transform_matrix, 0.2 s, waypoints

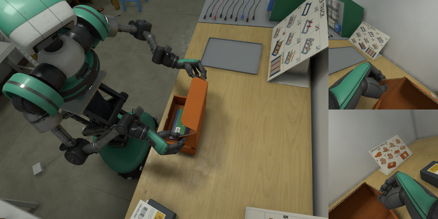R 612 -146 191, 68 56 -47, 63 -77 0, 0, tips 16 37 124, 21 51 124, 4 49 125, -12 51 120, -28 49 109. L 610 144 189, 68 -56 -47, -64 -77 0, 0, tips 15 -41 123, 20 -53 126, 4 -55 125, -12 -57 121, -27 -50 110. Base. Camera 744 -396 889, -30 43 -85, 93 34 -15
right matrix: 0.365 0.634 0.682 0.612 0.301 -0.773 0.558 -0.146 0.881 0.001 -0.473 0.191; gripper: 0.000; thumb: 0.016 0.037 0.124; index: 0.021 0.051 0.124; middle: 0.004 0.049 0.125; ring: -0.012 0.051 0.120; little: -0.028 0.049 0.109
left matrix: 0.365 -0.637 0.679 0.610 -0.300 -0.771 -0.562 0.144 0.882 0.002 -0.472 0.189; gripper: 0.000; thumb: 0.015 -0.041 0.123; index: 0.020 -0.053 0.126; middle: 0.004 -0.055 0.125; ring: -0.012 -0.057 0.121; little: -0.027 -0.050 0.110
base: 0.000 0.000 0.000

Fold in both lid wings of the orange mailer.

right matrix: 0.377 0.597 0.708 0.609 0.281 -0.802 0.528 -0.135 0.883 -0.001 -0.470 0.190; thumb: 0.017 0.053 0.118; index: 0.020 0.043 0.120; middle: 0.005 0.043 0.122; ring: -0.012 0.052 0.120; little: -0.028 0.050 0.109
left matrix: 0.384 -0.605 0.697 0.607 -0.281 -0.796 -0.536 0.132 0.880 0.010 -0.476 0.189; thumb: 0.017 -0.056 0.117; index: 0.020 -0.042 0.121; middle: 0.005 -0.048 0.122; ring: -0.013 -0.058 0.121; little: -0.027 -0.051 0.110
